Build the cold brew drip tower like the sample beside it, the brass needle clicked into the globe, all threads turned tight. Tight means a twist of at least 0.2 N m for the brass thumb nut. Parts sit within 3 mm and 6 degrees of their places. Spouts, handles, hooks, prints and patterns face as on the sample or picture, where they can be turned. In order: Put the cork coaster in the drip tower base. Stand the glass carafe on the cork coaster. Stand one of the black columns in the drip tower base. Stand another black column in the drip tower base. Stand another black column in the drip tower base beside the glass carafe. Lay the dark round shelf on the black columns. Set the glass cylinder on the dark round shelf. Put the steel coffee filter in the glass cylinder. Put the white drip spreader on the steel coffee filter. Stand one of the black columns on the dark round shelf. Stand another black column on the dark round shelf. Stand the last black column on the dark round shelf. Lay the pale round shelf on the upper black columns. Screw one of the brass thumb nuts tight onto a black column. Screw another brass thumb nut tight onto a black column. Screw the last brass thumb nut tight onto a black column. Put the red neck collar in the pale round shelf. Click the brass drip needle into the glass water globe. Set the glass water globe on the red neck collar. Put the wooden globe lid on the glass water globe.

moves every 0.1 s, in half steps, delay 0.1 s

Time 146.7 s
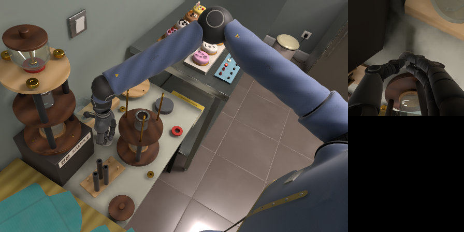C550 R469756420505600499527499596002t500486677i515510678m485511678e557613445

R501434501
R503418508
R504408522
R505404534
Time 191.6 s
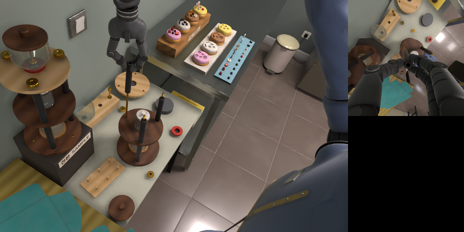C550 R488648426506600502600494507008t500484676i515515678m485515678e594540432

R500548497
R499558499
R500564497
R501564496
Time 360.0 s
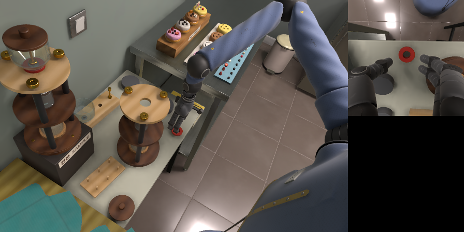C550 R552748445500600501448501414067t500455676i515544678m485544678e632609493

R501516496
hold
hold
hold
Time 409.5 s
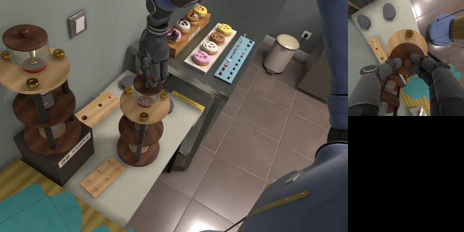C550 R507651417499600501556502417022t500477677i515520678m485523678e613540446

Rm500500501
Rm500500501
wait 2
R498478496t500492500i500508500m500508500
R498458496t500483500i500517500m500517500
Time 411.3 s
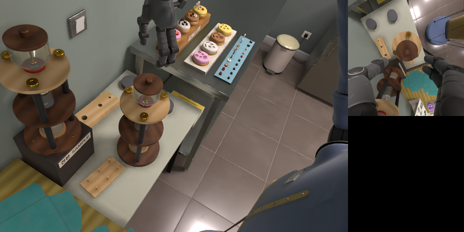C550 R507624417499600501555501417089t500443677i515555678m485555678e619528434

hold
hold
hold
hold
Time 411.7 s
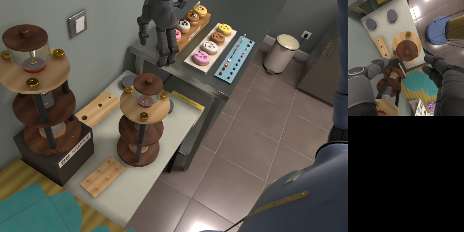C550 R507624417499600501556502417089t500443677i515555678m485555678e619528434

hold
hold
hold
hold
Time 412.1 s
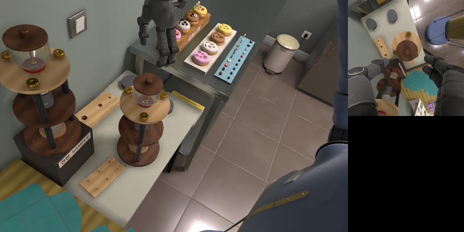C550 R507624417499600501555502417089t500443677i515555678m485555678e619528434

done
